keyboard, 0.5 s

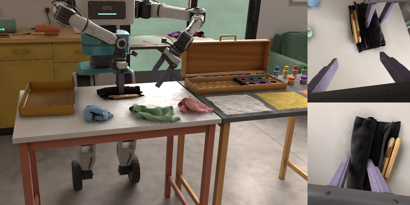R -161 602 1796, 1 100 0, 35 0 -94, 44. L 22 523 1756, -55 84 -1, -28 -17 94, 110. Base. Camera 618, 1 35 94, 100 -3 0

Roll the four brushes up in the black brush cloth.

R> r12
